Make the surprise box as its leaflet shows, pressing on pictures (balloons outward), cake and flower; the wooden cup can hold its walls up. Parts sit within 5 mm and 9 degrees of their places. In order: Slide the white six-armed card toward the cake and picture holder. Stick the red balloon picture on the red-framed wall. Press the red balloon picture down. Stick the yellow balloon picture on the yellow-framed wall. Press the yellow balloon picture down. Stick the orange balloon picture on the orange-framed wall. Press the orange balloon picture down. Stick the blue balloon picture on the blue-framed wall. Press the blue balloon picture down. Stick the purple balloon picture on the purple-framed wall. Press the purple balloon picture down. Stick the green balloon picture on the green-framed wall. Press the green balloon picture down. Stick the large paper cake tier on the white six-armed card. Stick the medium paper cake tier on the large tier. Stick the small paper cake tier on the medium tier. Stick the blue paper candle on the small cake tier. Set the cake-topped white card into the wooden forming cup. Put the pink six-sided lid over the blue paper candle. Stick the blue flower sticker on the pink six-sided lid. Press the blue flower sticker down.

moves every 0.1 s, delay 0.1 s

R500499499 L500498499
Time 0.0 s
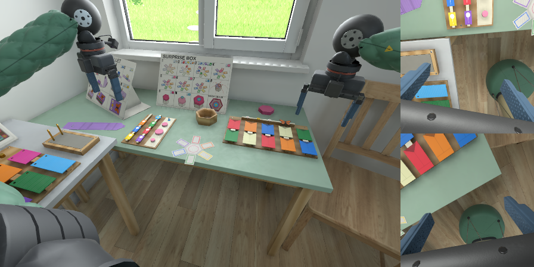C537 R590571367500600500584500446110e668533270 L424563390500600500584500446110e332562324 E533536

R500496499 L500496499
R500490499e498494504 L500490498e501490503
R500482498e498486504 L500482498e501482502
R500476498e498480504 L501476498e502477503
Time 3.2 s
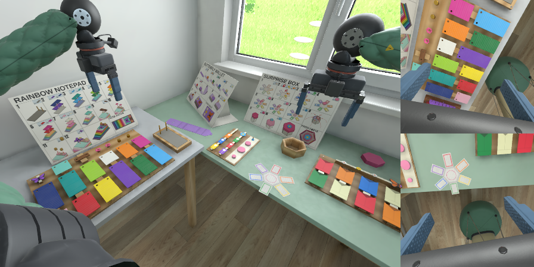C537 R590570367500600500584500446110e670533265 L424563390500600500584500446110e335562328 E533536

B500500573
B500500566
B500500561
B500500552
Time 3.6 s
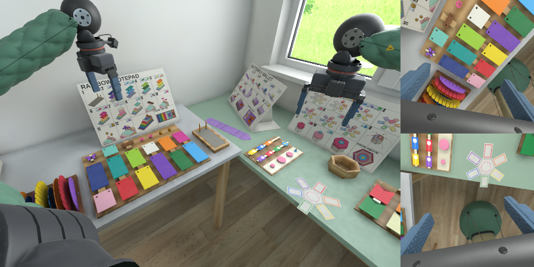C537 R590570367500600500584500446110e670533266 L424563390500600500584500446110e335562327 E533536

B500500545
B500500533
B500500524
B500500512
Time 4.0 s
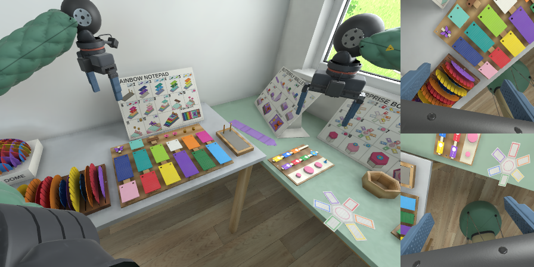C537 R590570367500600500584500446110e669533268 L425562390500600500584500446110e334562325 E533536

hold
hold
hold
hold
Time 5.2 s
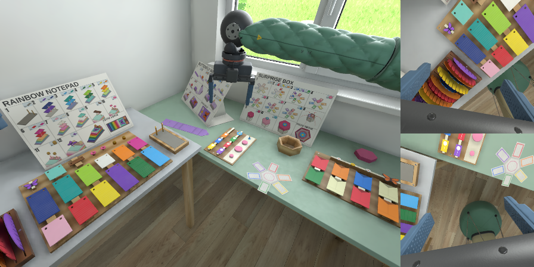C537 R513570393500600500600500493110e629533345 L357562333500600500600500493110e307562231 E504536

E386501
E417501
hold
hold
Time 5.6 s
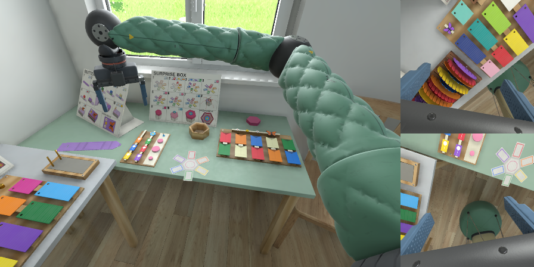C537 R437570380500600500592500539110e562532390 L325562256500600500592500539110e328562143 E477537

hold
hold
hold
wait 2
R508509500500502500500
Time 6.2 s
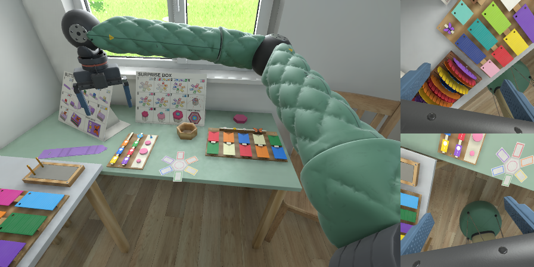C537 R431570377500600500590500543110e555532392 L324562248500600500590500543110e332562135 E475537

R516522501500504500460
R529539502500507500460
R539552503500510501460
R547567504500512501460e544535499
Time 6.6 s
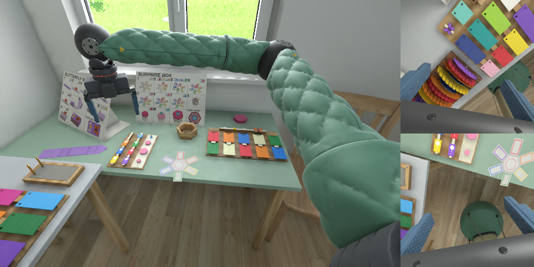C537 R437580377500600500593500538109e562538393 L324562248500600500590500543110e332562135 E475537

R551573504500513500462e547536496
R552578504500514500500e547540493 Le498498503
R550577503500514500500e544540490
R548573503500513500500e541536488 Le498498503
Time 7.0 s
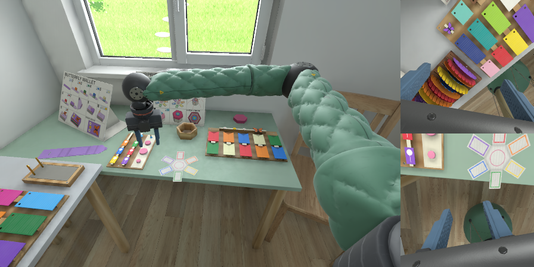C537 R458611379500600500598500519049e583553391 L324562248500600500590500543110e332562135 E475537

R543564503500511500500e534528488
R531549502500508500500
R518529501500505500500
R510515500
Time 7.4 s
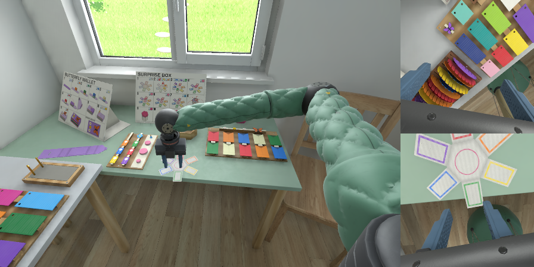C537 R475640381500600500600500502049e599566386 L324562248500600500590500543110e331562135 E475537

hold
R501499500
hold
hold
hold
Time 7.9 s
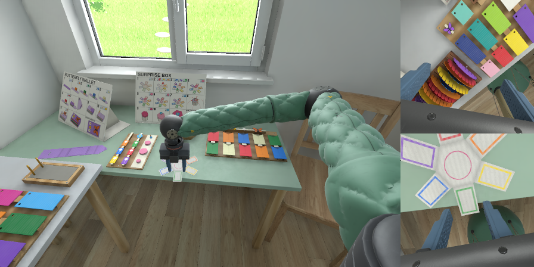C537 R477644381500600500600500500049e602568385 L324562248500600500590500543110e332562135 E475537

R501497499
R502497499
hold
hold
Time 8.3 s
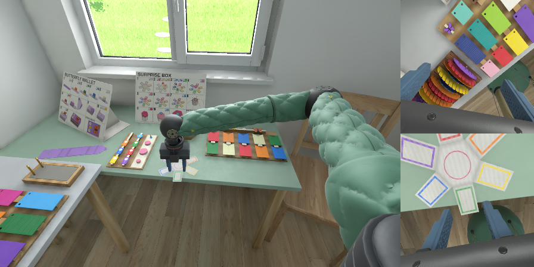C537 R478644381500600500600500500049e602568385 L324562248500600500590500543110e331562135 E475537

hold
R501504500
R500511500
R500515499
R501516500
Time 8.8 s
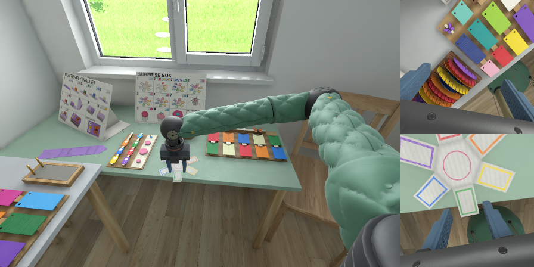C537 R477647381500600500600500500049e601570385 L324562248500600500590500543110e331562135 E475537

R501515500
R501511499
R501506499
R501503500
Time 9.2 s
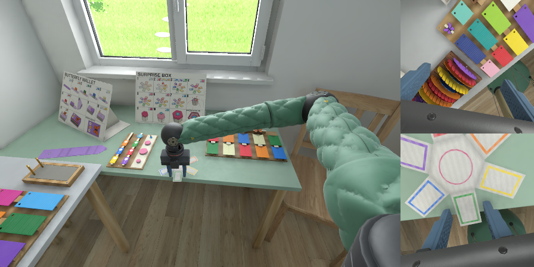C537 R477653381500600500600500500049e601573385 L324562248500600500590500543110e331562135 E475537

hold
hold
R501499499500500500483
hold
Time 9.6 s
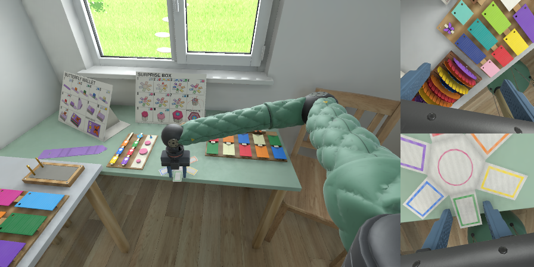C537 R477654381500600500600500500049e601573385 L324562248500600500590500543110e331562135 E475537

hold
hold
R501497500
R501491500500500500495
R501485500
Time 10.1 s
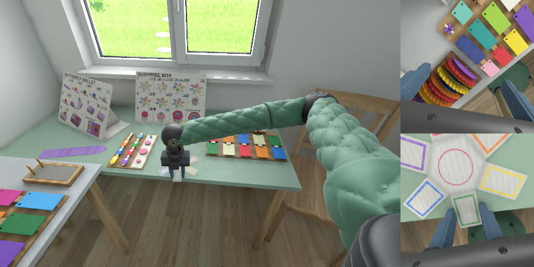C537 R477653381500600500600500500036e601573385 L324562248500600500590500543110e331562135 E475537

R501482500
R500484504
R497489510500502500500
R495496519500504500500
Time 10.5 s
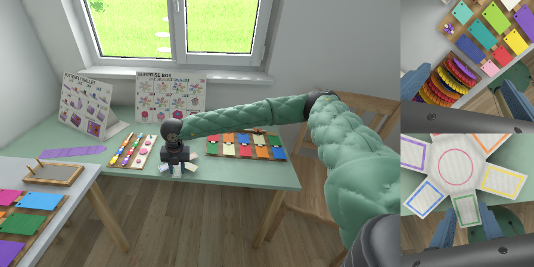C537 R477647382500600500600500500035e601570385 L324562248500600500590500543110e331562135 E475537

R492501529500505500500e487498505
R491505533501506500500
R491507533501506500500
R493507527501505501500
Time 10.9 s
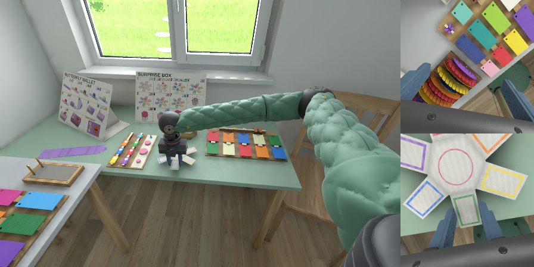C537 R473647393501600500600499493035e597569387 L324562248500600500590500543110e331562135 E475537

R495505518500503501500
R498505510500502500500
R500507504501501500500
R501507500
